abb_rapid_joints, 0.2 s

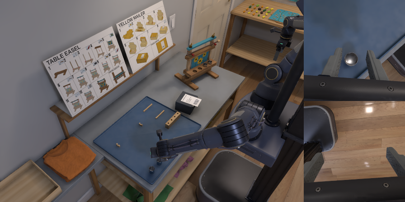R joints 19 -26 -35 119 -29 68 -45, 124 -467 285, 0 0 -100, 0 -100 0, 110. L joints 93 42 49 95 -18 45 -93, 350 506 88, 35 -35 -87, -71 -71 0, 42. Torso joints 552. Base. Camera -70 1116 1159, 45 -57 -69, -79 -62 0
T_ROB_R: MoveAbsJ [18.9,-25.7,-34.8,119.2,-28.8,67.8,-45.2], vmax, fine, tool0;
T_ROB_R: g_MoveTo 110.0;
T_ROB_L: MoveAbsJ [93.4,42.1,48.9,95.1,-18.0,44.7,-92.7], vmax, fine, tool0;
T_ROB_L: g_MoveTo 41.6;
Set_torso [551.8];
Set_base [0.0,0.0,0.0];

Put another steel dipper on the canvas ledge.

T_ROB_R: MoveAbsJ [18.9,-25.7,-34.8,119.2,-28.8,67.8,-45.1], vmax, fine, tool0;
T_ROB_L: MoveAbsJ [93.9,43.2,48.9,93.6,-18.0,45.5,-94.0], vmax, fine, tool0;
